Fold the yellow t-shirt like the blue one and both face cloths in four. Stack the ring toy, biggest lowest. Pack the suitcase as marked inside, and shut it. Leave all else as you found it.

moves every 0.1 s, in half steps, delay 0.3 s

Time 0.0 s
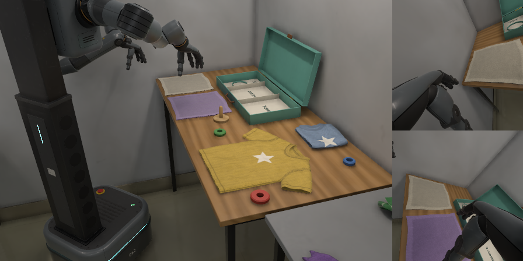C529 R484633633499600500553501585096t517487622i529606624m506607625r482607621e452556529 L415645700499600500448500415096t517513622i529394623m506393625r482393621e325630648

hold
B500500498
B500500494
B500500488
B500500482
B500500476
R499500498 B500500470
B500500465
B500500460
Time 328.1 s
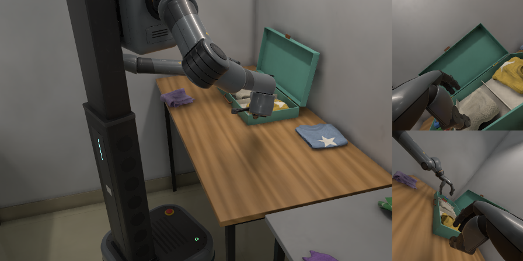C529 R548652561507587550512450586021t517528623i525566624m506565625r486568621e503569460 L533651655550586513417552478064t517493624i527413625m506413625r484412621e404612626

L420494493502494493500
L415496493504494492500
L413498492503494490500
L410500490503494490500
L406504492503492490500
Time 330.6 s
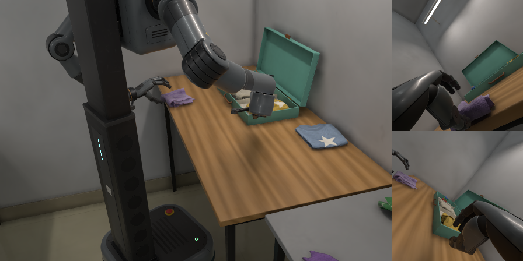C529 R548652561507587550512450586021t517528623i525566624m506565625r486568621e503569460 L453665645572556539450583473065t517494624i527412625m506413625r484412621e368587587

L502542499
L502540499
L499538498500500500500
L499534498e513520527
L500528500e507514527
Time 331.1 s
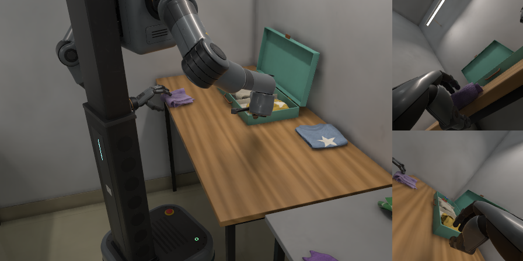C529 R548652561507587550512450586021t517528623i525566624m506565625r486568621e503569460 L453675646575553540454585475065t517494624i527412625m506413625r484412621e374595592

L499516503i500501500
hold
Li500503500r500501500
Li500504500
Lr500502500
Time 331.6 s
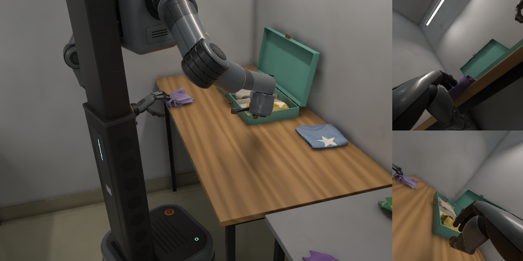C529 R548652561507587550511450586021t517528623i525566624m506565625r486568621e503569460 L453682645575552540454585475067t517494624i528410625m506411624r484411621e378599597

L495504497i500504500
L490504495
L487502494i500505500m500502500r500502500
L485502492m500503500
L485504492r500503500
L485504492m500503500
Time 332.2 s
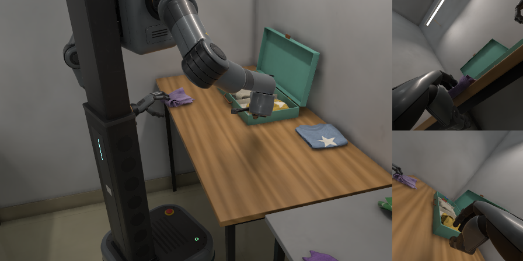C529 R548652561507587550512450586021t517528623i525566624m506565625r486568621e503569460 L453682645575552540454585475067t517494624i527411625m506411625r484411621e377599597

Lm500503500
Li500505500m500503500
Lm500503500
hold
Lt500499500i500503501m500504500r500504500
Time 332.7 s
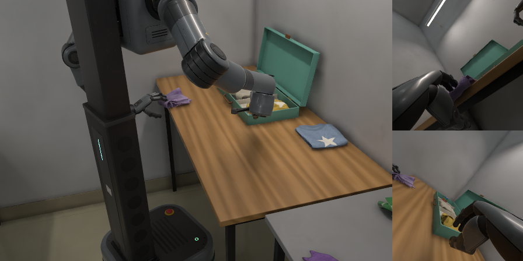C529 R548652561507587550512450586021t517528623i525566624m506565625r486568621e503569460 L449682643575552540454585475066t517494624i527412625m506411625r484413621e376598597

L500500500t500497500i500502501m500505500r500505500
L500498500i500501500m500505500r500505500
L501496502t500497500i500499500m500505500r500505500
L503496503t500497500m500505500r500505500
L503496503t500497500i500499500m500505500r500505500
L503496501t500497500m500505500r500505500
L503494501t500497500m500505500r500505500
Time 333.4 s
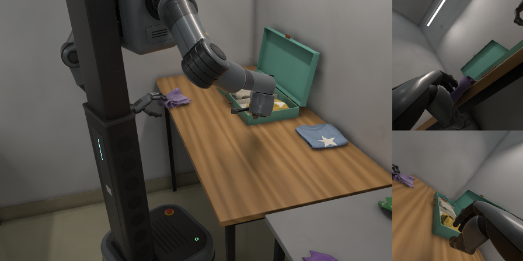C529 R548652561507587550511450586021t517528623i525566624m506565625r486568621e503569460 L450681644575553540454585475061t517491624i527411625m506416625r484419621e376598596

L503494503t500497500m500505500r500505500
L503494503t500497500m500506500r500505500
L503496501t500496500m500506500r500505500
L503496501m500506500r500505500
L503494501t500496500m500506500r500505500
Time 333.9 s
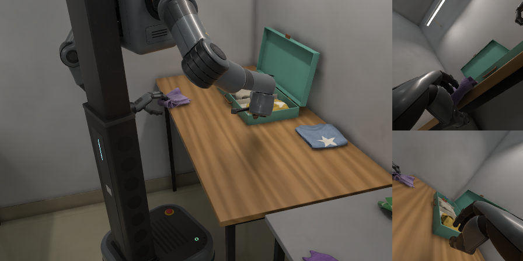C529 R548652561507587550511450586021t517528623i525566624m506565625r486568621e503569460 L450679644575553540454585475054t517487624i527411625m506421625r485425621e375597596

L503494503t499496500m500506500r500505500
L503496503t499496499m500507499r500505500
L504496501t500496500m500507499r501506500
L504494501t500496500m500506499r501506500
L503494501t500496500m500506500r501506500
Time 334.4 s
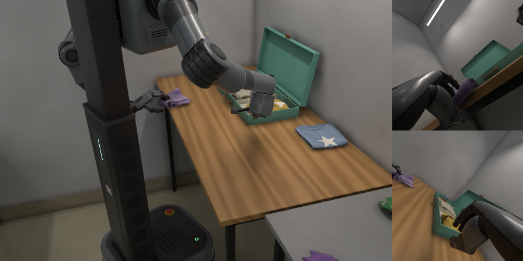C529 R548652561507587550511450586021t517528623i525566624m506565625r486568621e503569460 L451678645575553540454585475045t517481624i527411625m506429625r486432621e374596595

L503496501t500496500m500506500r501506500
L503496501t500496500m500506500r501506499
L503494501t500496500m500507499r501507499
L503494501t500496500m500507499r501506499
L503496503t500496500m500507499r500505500
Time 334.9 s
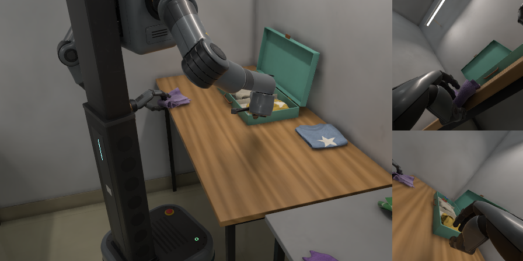C529 R548652561507587550511450586021t517528623i525566624m506565625r486568621e503569460 L452676645575553540454585475036t517475624i527411625m506436625r486440622e374596595

L503498501t500495500m500506500r500505500
Lt500495500m500506499r500505500
Lt500495500m500507499r500505500
Lt500494500m500503499
Lt500493499
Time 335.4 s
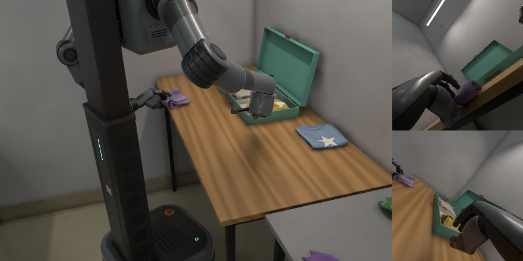C529 R548652561507587550512450586021t517528623i525566624m506565625r486568621e503569460 L452675645575553540453585475027t517470624i527411625m506442626r487448621e373595594

L501502502500500500500t500492499
Lt501491497i500503500m500506497r499493500
Lt502477491i499512500m500511495r499484499
Lt504465483i499520499m500515493
Lt505464481i499519498m500517492
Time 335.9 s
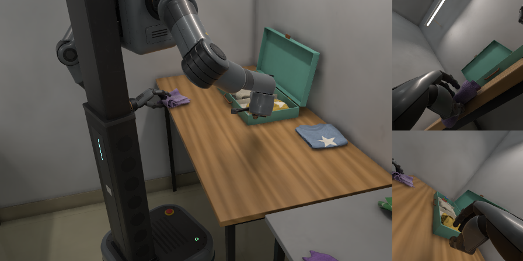C529 R548652561507587550511450586021t517528623i525566624m506565625r486568621e503569460 L452675645575553540453585475024t517467625i527411625m506442627r487450622e373595594

Lt505466482i499514498m500521491r500499500
L502500499t504470484i499508498m500524490r500503500
Li500508498
Lt503471484i499509498m500526489r500503500
L500498500m500527488r500503500
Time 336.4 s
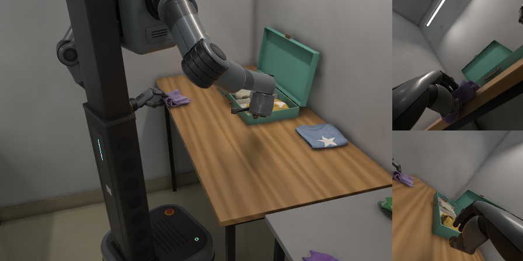C529 R548652561507587550511450586021t517528623i525566624m506565625r486568621e503569460 L452675645575553540454585475003t519453620i526430624m506438628r486436621e373595594

L501484502499500503500t504470483i499510497m500527488
L501468504t504469482r500502500
L503458503497502505500i499511497r500502500
L506450504496502506500t504469482
L512444511496504508500
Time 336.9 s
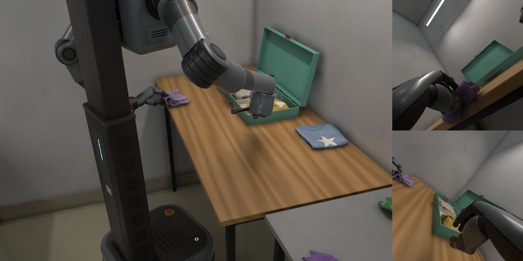C529 R548652561507587550511450586021t517528623i525566624m506565625r486568621e503569460 L453673645574554540453584475001t519452621i526430624m506438630r486440621e372594593

L518442517495506510500r500501500
L527442518495508510500t504469481
L534442518495508510500i499512497
L540444518494510508500
L539450516496514508500
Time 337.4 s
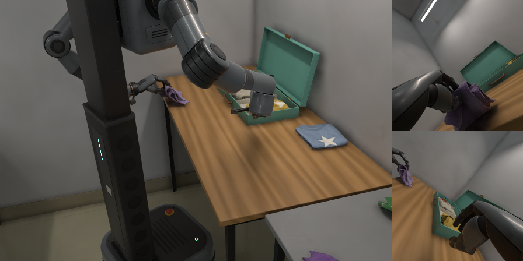C529 R548652561507587550511450586021t517528623i525566624m506565625r486568621e503569460 L456659648571561535445579473001t519451622i526429624m506438630r486442621e365585590

L543454515498514507500t504468481
L546458516498514507500
L543462515498512507500
L542466513498512507500r500501500
L540474512497510505500
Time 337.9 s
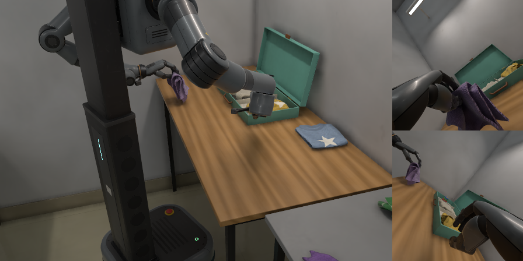C529 R548652561507587550511450586021t517528623i525566624m506565625r486568621e503569460 L467645652569568525436574477001t519451622i526429624m506438630r486442621e359581595

L533480510497508503500
L519488506499504503500
hold
hold
hold
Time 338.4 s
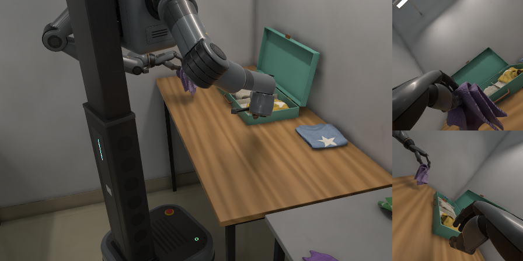C529 R548652561507587550512450586021t517528623i525566624m506565625r486568621e503569460 L477638655568572517431570482000t519451622i526429624m506438630r487443621e358583606

hold
hold
hold
hold
hold
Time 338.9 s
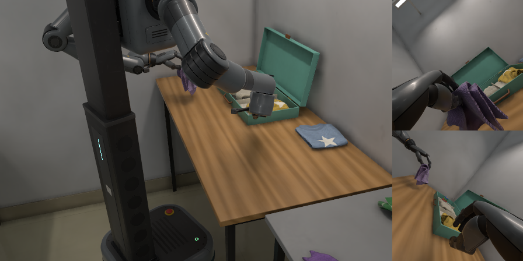C529 R548652561507587550511450586021t517528623i525566624m506565625r486568621e503569460 L478638655567572517430570482000t519451622i526429624m506438630r487443621e358583607

hold
hold
hold
hold
hold
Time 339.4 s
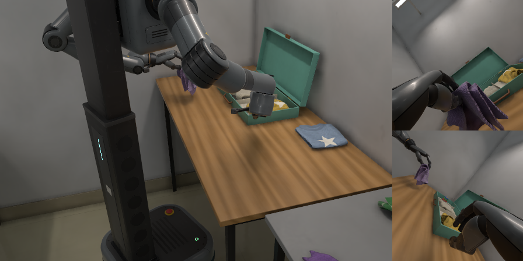C529 R548652561507587550511450586021t517528623i525566624m506565625r486568621e503569460 L478638655567572517430570482000t519451622i526429624m506438630r487443621e359583606

hold
hold
L515490501499502503500
L530480502499504503500
L540474501499504504500
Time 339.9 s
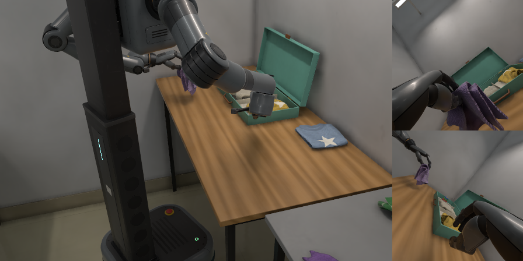C529 R548652561507587550511450586021t517528623i525566624m506565625r486568621e503569460 L478638655567572517430570482000t519451622i526429624m506438630r487443621e359583606

L544474500498504507500
L551472500498504507500
L555474500497504505500
L559478501498504507500
L563482500498506507500
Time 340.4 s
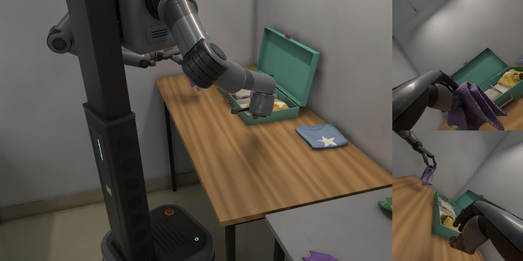C529 R548652561507587550512450586021t517528623i525566624m506565625r486568621e503569460 L487633655565575515427566483000t519451622i526429624m506438630r487443621e361586611

L569484498498504507500
L573488496498504507500t503468481
L575488496500504506500
L578490495500504506500
L579492496498504507500i499513496
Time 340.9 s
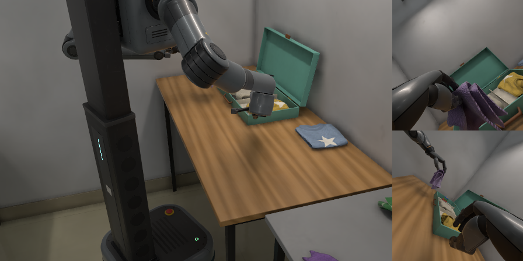C529 R548652561507587549512450586021t517528623i525566624m506565625r486568621e503569460 L504628654560579511422561485000t520451622i526429624m506438630r487443621e371596620

L578496501498502507500t503467480
L579498503498502507500
L580500505498502507500
L577502508498502507500
L573502511500502506500
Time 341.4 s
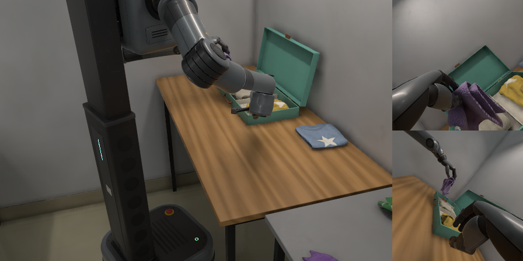C529 R548652561507587549512450586021t517528623i525566624m506565625r486568621e503569460 L525626654555583509418556487000t519451622i526429624m506438630r487443621e390607630

L570504512500502506500
L566506514500502506500
L561510513499502504500
L555514513
L549516513499500503500
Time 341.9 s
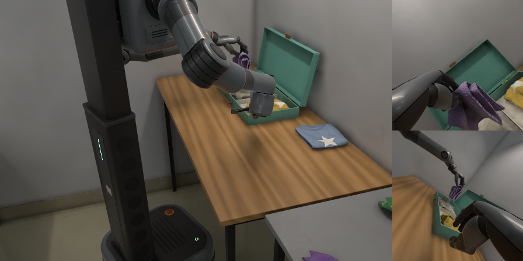C529 R548652561507587549512450586021t517528623i525566624m506565625r486568621e503569460 L546627656550586507415550487000t519451622i526429624m506438630r487443621e412610638

L546516512
L542516511501500502500
L535516509501500502500
L519510506
L505502503
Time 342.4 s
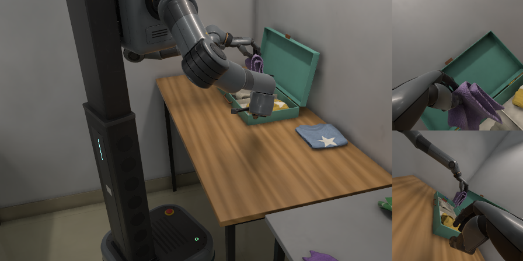C529 R548652561507587550512450586021t517528623i525566624m506565625r486568621e503569460 L560632660547588506413548488000t519451622i526430624m506438630r487443621e427609642

hold
hold
hold
hold
hold
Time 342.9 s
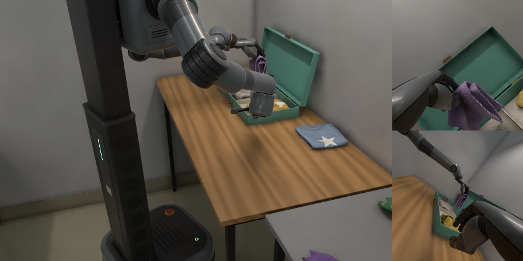C529 R548652561507587550512450586021t517528623i525566624m506565625r486568621e503569460 L563633661547588507413547488000t519451622i526430624m506438630r487443621e432608642

L500500500
hold
hold
hold
hold
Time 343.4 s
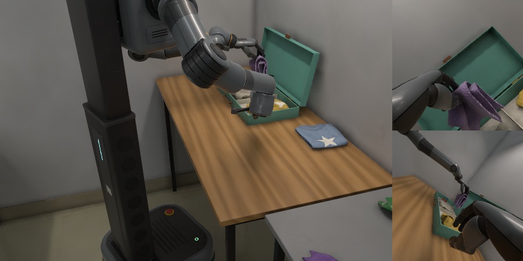C529 R548652561507587550512450586021t517528623i525566624m506565625r486568621e503569460 L564634661547588507413547488000t519451622i526430624m506438630r487443621e432609642

hold
hold
hold
hold
hold
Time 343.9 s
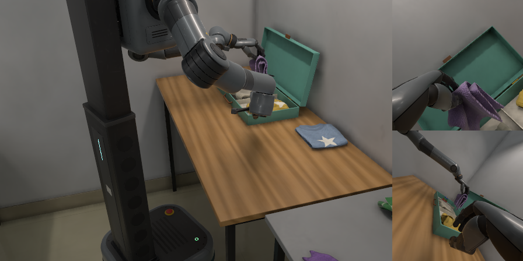C529 R548652561507587550512450586021t517528623i525566624m506565625r486568621e503569460 L564633661547588507413547488000t519451622i526430624m506438630r487443621e432609642

hold
hold
hold
L506508506
L515516512
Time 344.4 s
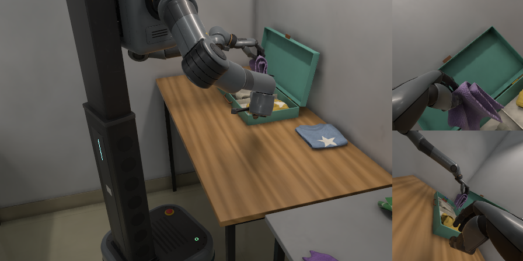C529 R548652561507587550512450586021t517528623i525566624m506565625r486568621e503569460 L564633661547588507413547488000t519451622i526430624m506438630r487443621e432609642

L520524514
L522528514
L521530512
L522530509
L517528507
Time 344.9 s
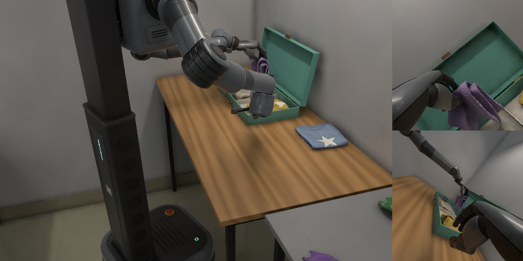C529 R548652561507587550512450586021t517528623i525566624m506565625r486568621e503569460 L567638663547588506413547487000t519451622i526430624m506438630r487443621e435608643

L514524504
L507514502
hold
hold
hold
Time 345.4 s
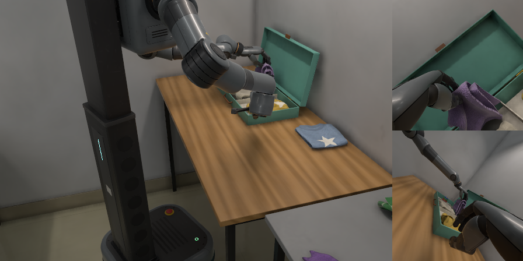C529 R548652561507587550512450586021t517528623i525566624m506565625r486568621e503569460 L572645665547588506413547488000t519451622i526430624m506438630r487443621e441606642

hold
hold
hold
hold
L495506497
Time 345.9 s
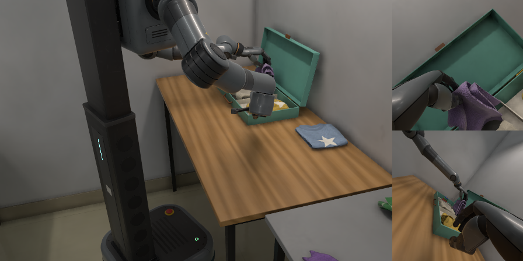C529 R548652561507587550512450586021t517528623i525566624m506565625r486568621e503569460 L572645665547588507413547487000t519451622i526430624m506438630r487443621e442606642

L489512498
L484514495
L479514494499500498500
L475512494501500496500
L470510493
L468512494501500496500
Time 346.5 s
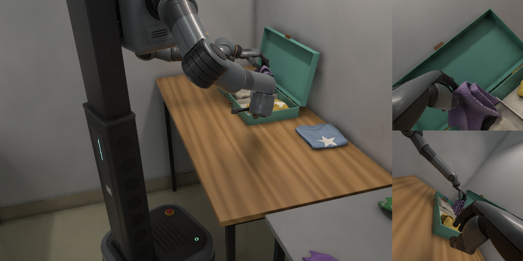C529 R548652561507587550512450586021t517528623i525566624m506565625r486568621e503569460 L569647664547588507413547488000t519451622i526430624m506438630r487443621e440607641

L468514492501500496500
L468518492501500496500
L470518491501500496500
L468520492501500496500
L468520492
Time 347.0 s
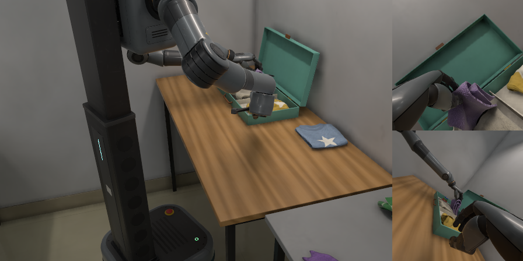C529 R548652561507587550512450586021t517528623i525566624m506565625r486568621e503569460 L560651662551586507415552488000t519450622i526429624m506438630r487443621e430611636

L470520493501500496500
L473520494
L473520494501500496500
L475518494501502496500
L477520493501502496500
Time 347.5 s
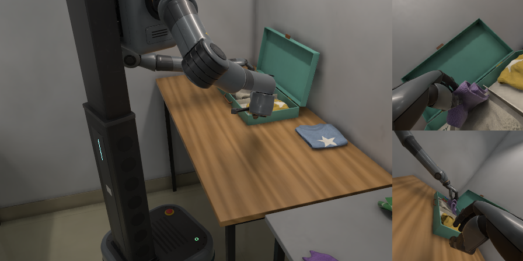C529 R548652561507587550511450586021t517528623i525566624m506565625r486568621e503569460 L553656660554584508417555488000t519450622i526429624m506438630r487443621e424612633

L479516494501500496500
L482516496
L486512496499500496500
L490508497
hold
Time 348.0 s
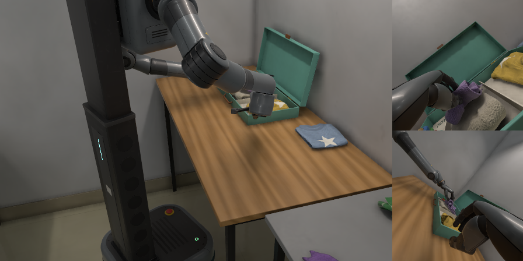C529 R548652561507587550511450586021t517528623i525566624m506565625r486568621e503569460 L547661659557582508419558489000t519450622i526429624m506438630r487443621e419613629

hold
hold
hold
L500504500501500497500
L498508501501500496500
L496510499502500493500
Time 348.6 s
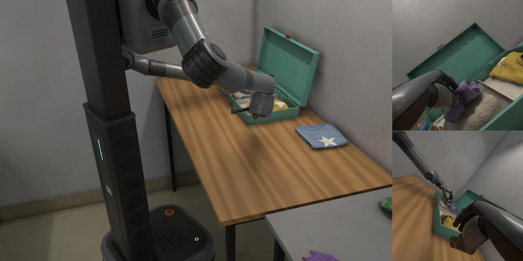C529 R548652561507587550512450586021t517528623i525566624m506565625r486568621e503569460 L545662658558581508420559488000t519450622i526429624m506438630r487443621e417613628

L496512499502500493500
L497512499500500494500
L500508500501500496500
L498506501
hold
